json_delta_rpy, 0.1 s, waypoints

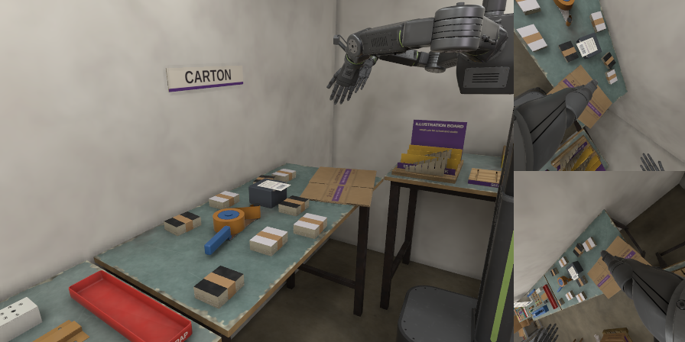R 545 -188 482, 0 99 -11, 36 -10 -93, 25, tips 47 87 63, 22 121 81, 4 128 86, -15 122 82, -33 101 75. L 473 217 482, 35 -93 -11, -30 -22 93, 25, tips 46 -87 62, 22 -121 81, 3 -129 85, -15 -122 82, -33 -104 71. Base. Camera 81 1410 531, 52 -80 -30, -85 -53 -4

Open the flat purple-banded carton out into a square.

{"right": {"position": {"x": 0.2, "y": 1.7, "z": 0.3}, "rotation": {"roll": 0.2, "pitch": -0.2, "yaw": 0.0}, "thumb": {"thumb_x": 1.0, "thumb_y": -0.3, "thumb_z": 0.0}, "index": {"index_x": -0.1, "index_y": -0.3, "index_z": 0.6}, "middle": {"middle_x": -0.9, "middle_y": -0.2, "middle_z": 0.2}, "ring": {"ring_x": -0.4, "ring_y": 0.0, "ring_z": 0.0}, "little": {"little_x": -0.2, "little_y": 2.1, "little_z": -3.0}}, "left": {"position": {"x": 0.1, "y": 1.6, "z": -0.3}, "rotation": {"roll": 0.0, "pitch": 0.0, "yaw": -0.5}, "thumb": {"thumb_x": -0.1, "thumb_y": -0.1, "thumb_z": 0.1}, "index": {"index_x": -0.1, "index_y": -0.2, "index_z": 0.0}, "middle": {"middle_x": 0.0, "middle_y": -0.1, "middle_z": -0.1}, "ring": {"ring_x": -0.1, "ring_y": -0.1, "ring_z": -0.1}, "little": {"little_x": -0.1, "little_y": 0.0, "little_z": 0.0}}, "base": {"forward": -0.1, "left": -0.7, "turn_left": 0.0}}
